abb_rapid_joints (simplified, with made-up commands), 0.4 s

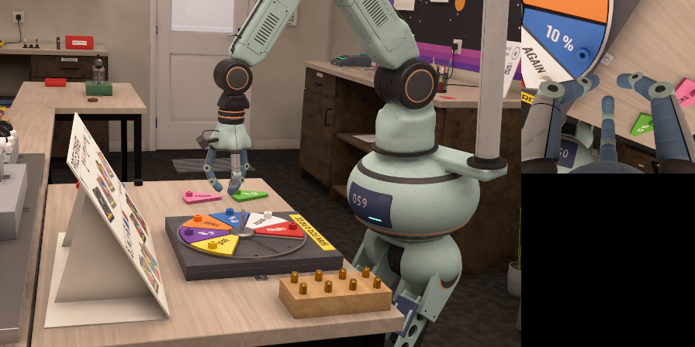R joints 13 27 115 4 31 89, 418 -98 91, 1 1 -100, -25 -97 -1, 27, tips 0 -21 147, 19 10 147, -19 11 147. Torso joints 283. Base. Camera 1178 1100 500, -56 -79 -26, -82 57 5
MoveAbsJ [12.8,26.7,115.0,3.9,30.8,88.6], v10, fine, tool0;
g_MoveTo 27.0;
Set_thumb [0.0,-21.5,146.5];
Set_index [18.5,10.4,146.9];
Set_middle [-18.8,11.0,146.6];
Set_torso [283.0];
Set_base [0.0,0.0,0.0];

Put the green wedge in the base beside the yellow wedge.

MoveAbsJ [27.6,25.2,122.9,8.5,25.2,73.8], v300, fine, tool0;
g_MoveTo 27.5;
Set_thumb [0.0,-21.2,146.4];
Set_index [18.8,10.5,147.0];
Set_middle [-18.8,10.8,146.7];
Set_base [-0.2,0.0,0.0];
